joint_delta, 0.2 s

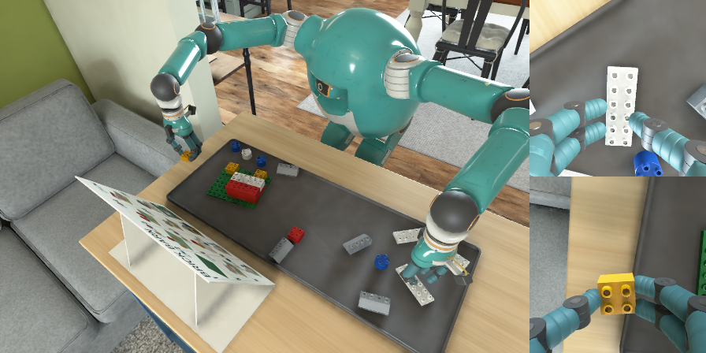R joints 127 44 -86 58 103 -90 -74, 655 -120 73, 1 0 -100, -41 91 0, 25, tips 0 -22 145, 12 20 146, -12 21 145. L joints 121 106 -100 79 -74 83 -22, 474 582 51, -1 0 -100, 95 -32 -1, 19, tips 0 19 146, 12 -18 147, -12 -18 147. Torso joints 336. Base. Camera 921 679 775, -39 -57 -72, -77 63 -8

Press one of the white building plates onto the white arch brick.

R500500500500500500500485t500531486i500473487m500476490 L491496497510494483512501t500501500i500500500m500500500 B500500500
